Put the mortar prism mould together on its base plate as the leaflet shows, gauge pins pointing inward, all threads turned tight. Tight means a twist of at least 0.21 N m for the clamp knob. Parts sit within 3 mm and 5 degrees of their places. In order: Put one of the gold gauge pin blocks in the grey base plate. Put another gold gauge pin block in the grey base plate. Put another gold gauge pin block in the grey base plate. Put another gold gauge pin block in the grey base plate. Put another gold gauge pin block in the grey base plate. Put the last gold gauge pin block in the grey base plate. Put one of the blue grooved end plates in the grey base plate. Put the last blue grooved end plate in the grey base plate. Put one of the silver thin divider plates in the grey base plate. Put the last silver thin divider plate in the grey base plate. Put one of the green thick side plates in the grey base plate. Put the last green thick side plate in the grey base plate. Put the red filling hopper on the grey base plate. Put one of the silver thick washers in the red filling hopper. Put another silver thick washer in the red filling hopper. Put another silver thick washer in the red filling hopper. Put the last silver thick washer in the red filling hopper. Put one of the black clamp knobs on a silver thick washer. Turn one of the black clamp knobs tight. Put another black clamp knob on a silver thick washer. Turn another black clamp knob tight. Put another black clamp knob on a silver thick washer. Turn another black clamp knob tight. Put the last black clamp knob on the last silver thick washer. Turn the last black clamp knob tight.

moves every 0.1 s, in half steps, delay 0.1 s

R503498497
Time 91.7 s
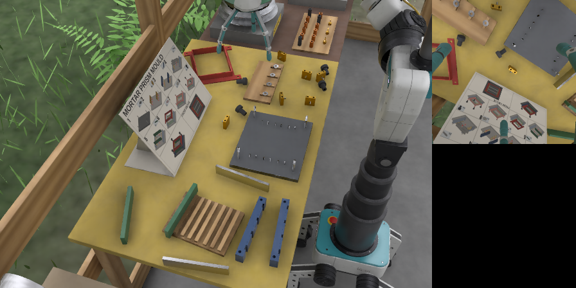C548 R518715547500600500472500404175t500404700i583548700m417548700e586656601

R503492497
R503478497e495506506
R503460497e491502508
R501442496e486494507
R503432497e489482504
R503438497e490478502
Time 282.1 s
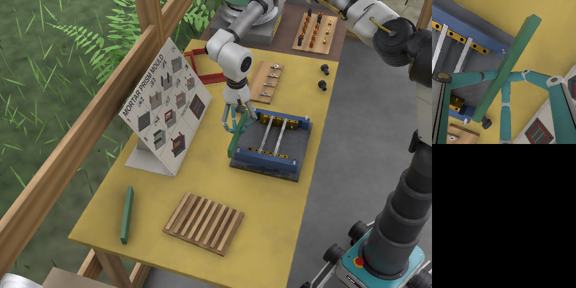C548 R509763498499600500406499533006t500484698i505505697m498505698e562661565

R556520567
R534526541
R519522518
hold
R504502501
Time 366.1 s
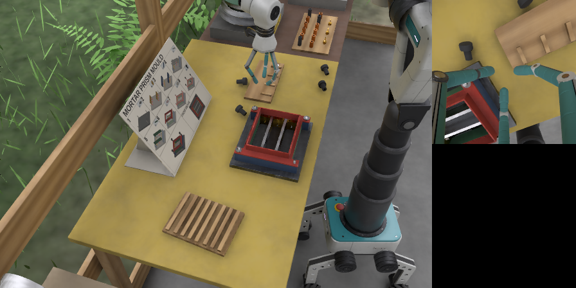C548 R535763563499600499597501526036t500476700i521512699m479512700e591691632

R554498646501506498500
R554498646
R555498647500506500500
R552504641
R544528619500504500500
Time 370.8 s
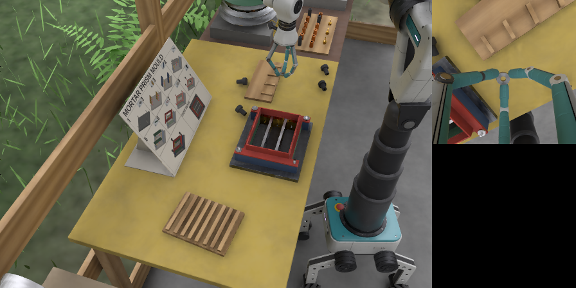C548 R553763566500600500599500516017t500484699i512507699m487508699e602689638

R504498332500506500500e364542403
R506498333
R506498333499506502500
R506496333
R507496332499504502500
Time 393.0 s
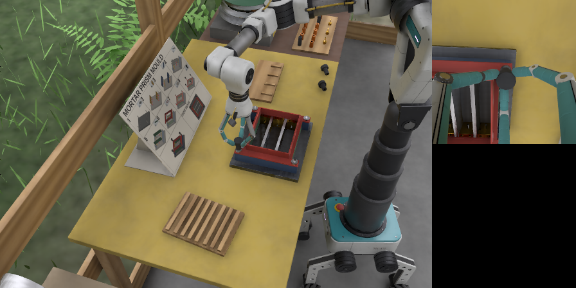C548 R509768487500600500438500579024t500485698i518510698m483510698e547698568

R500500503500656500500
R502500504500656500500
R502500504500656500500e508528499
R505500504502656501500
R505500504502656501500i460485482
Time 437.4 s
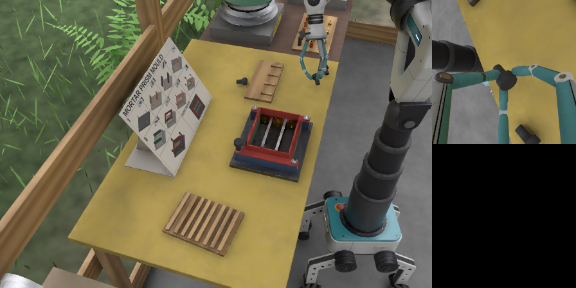C548 R587780583503585448480552583023t500487698i518510699m482509699e650662645

R407466483576478534500
R416472472577478532500t500513496i473488489m526488490
R427478460580480532500
R442482444579482529500e336664476
R465488427575484526500e303670443
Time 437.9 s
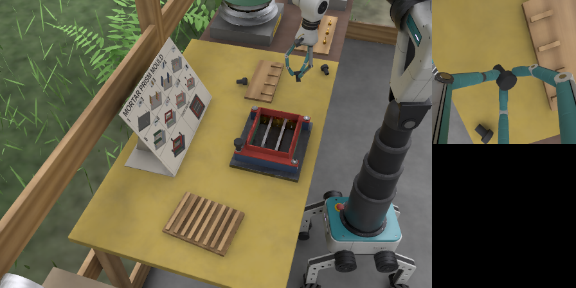C548 R569775581487599496458498591023t500487698i518510699m482509699e635676646

R482492418569484520500e289650413
R496498424557488516500e315616404
R504506433544490510500e338564405
R508512447533492507500e349504409
R508518462527494505500e369474420
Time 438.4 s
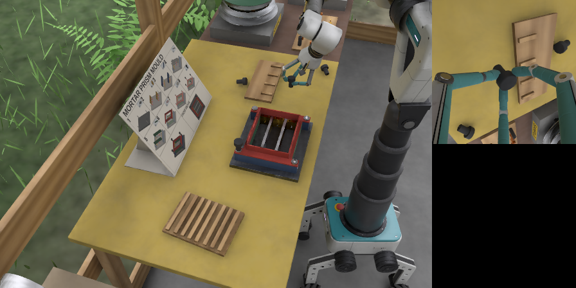C548 R563774569471588537453454575023t500487698i518510699m482509699e595705630

R505524475523496503500t500512496m527489489e394466430
R506530484517498501500e425476443
R505534488510498500500e449480461
R504536493e468482476
R504538495e477482484
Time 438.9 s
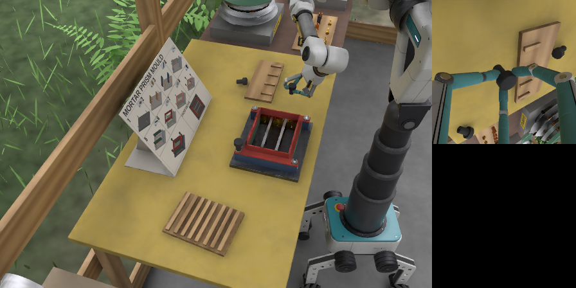C548 R563779564467581549452441565023t500487698i518510699m482509699e573702615

R504536498e483484486
R503534497e488490490
R503524497
hold
hold
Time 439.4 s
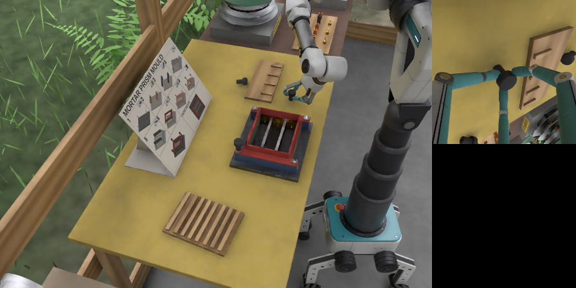C548 R563786564467581549452441565023t500487698i518510699m482509699e568700610

hold
Rt500509497i478490491m522491492
R501498498t500503499i491496497m509497497
Rt500499500i501500500m499500500
Rt500499500i501500500m499500500
Rt500498500i501501500m499501500
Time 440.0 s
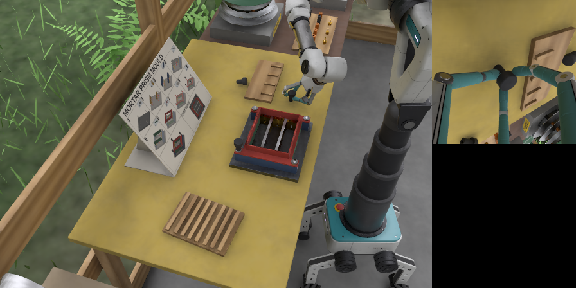C548 R563787564467581549452441565026t500486698i520511699m481510699e568700611

Rt500498500i501501500m499501500
Rt500493500i504502500m496502500
Rt500487501i508505500m493505500
Rt500488501i506504500m494504500
Ri502502500m497502500
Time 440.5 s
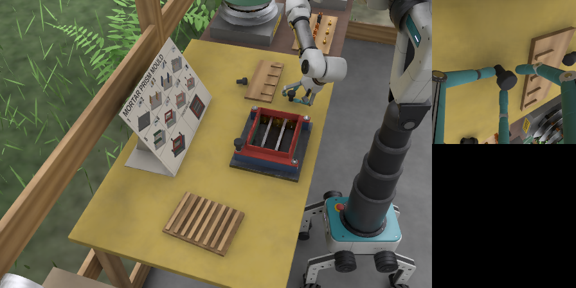C548 R563787564467581549452441565043t500475698i526515699m475514699e568700611

Rt500497501
R500492500492500494500e512470523
R497488503482500488500e533448554
R495484509467500478500
R495486512453500469500
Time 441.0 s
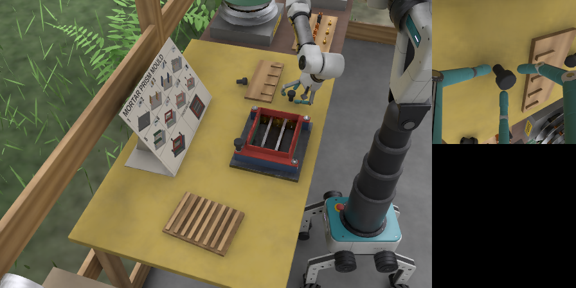C548 R563786564471585544450447568048t500470700i526516699m473515699e569696613

R494486513444500464500
R491488514441500462500
R490488510446500468500
R489490507456500474500
R490492502472500484500
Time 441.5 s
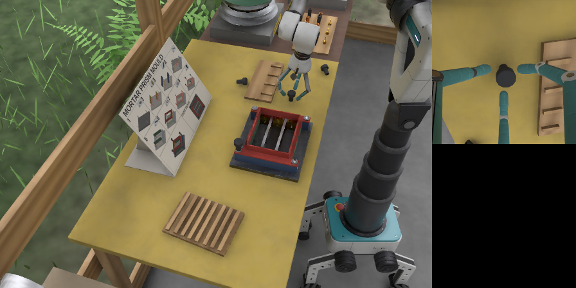C548 R564785565495599510441489580048t500470700i526516699m473515699e594684635

R496496499
R500498497494500498500
hold
hold
hold
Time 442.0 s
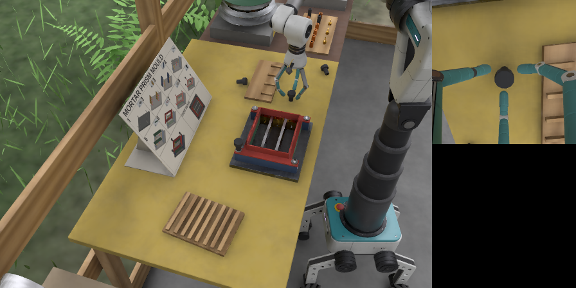C548 R563785565500600500441500581048t500470700i526516699m473515699e601683639

Rt500505500i496498500m504498500
hold
Rt500505500i496498500m504498500
Rt500505500i497498500m504498500
Rt500505500i497498500m504498500
Rt500505500i497498500m504498500
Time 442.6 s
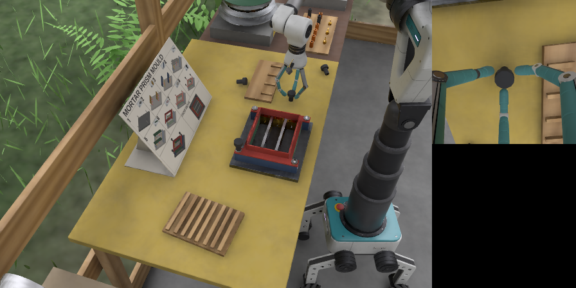C548 R563785565500600500441500581036t500477700i522513699m478513699e602683639

Rt500505500i497498500m504498500
Rt500505500i497498500m504498500
Rt500501500i500499500m501499500
Rt500510496i487492495m514492495
Rt500521492i473484489m527484488
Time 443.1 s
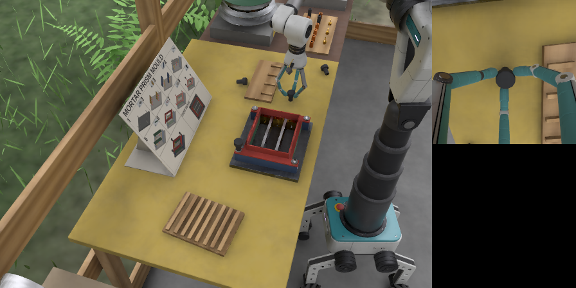C548 R563785565500600500441500581029t500482700i519512700m482511700e602683639

Rt500530487i462479482m537478481
Rt500528488
Rt500527489
R503488497
R503468497t500525490m537478481
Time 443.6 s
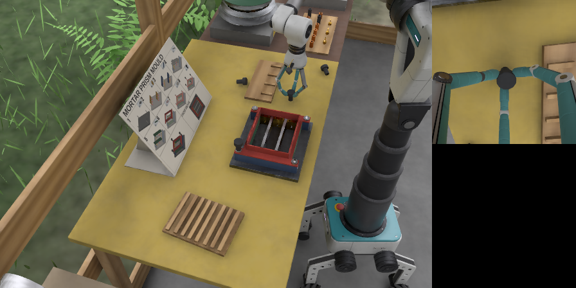C548 R563785565500600500441500581024t500485698i518511699m483510699e602683639

R503436497
R501398496500498500500
R505380481500482500500
R510390454500452500500e486466499
R516422427500422500500e453474485
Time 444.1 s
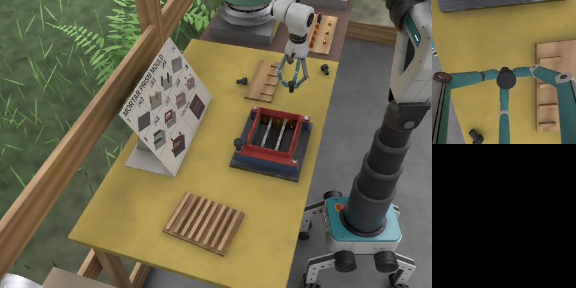C548 R563771564500600500439500579024t500485698i518511699m483510699e604679640

R519456412499402502500e430482465
R521480403500392503500
R522492401500390503500
R523498400500390503500
R522498401499390502500i463479482m538479481
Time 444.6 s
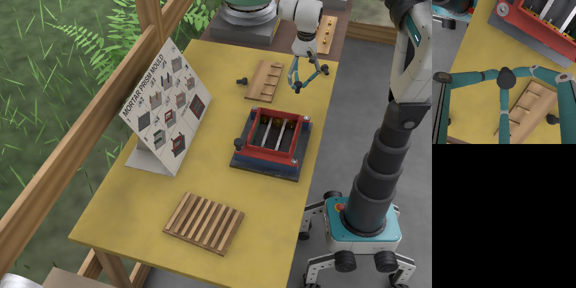C548 R566761548498600499403499525024t500485698i518511699m483510699e588675632

R521500403497392503500e418496432
R521502406497396503500
R519506417499410504500
R514516439500432503500
R511516462499458502500
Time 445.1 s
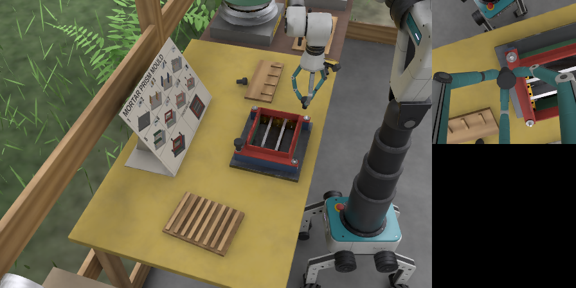C548 R570762528498600497412497452024t500485698i518511699m483511699e569675617

R505512481499478502500
Rt500524491i462480482
hold
R503498497500500500500
hold
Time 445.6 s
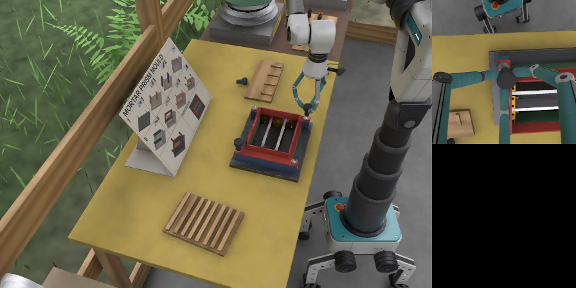C548 R571764523497600497423496436024t500485698i518511699m483511699e565676612

hold
R503502500
R503504500
R503508500
R503508500
R503508500501500498500
R503508500i461480481m539480480
